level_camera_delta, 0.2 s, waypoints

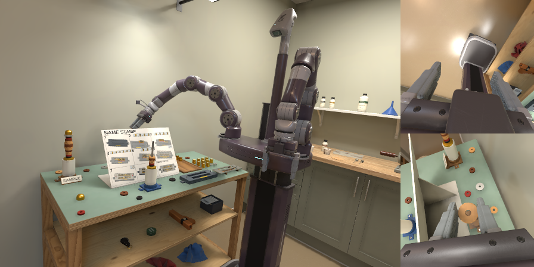R -384 248 1362, -54 73 -40, -58 2 82, 36. L 317 260 805, 1 100 1, -82 1 58, 94. Base. Camera 1363, 2 18 98, 100 -10 0

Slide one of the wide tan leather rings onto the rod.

R509460463503494503490 L500500500500500500500 B500500500
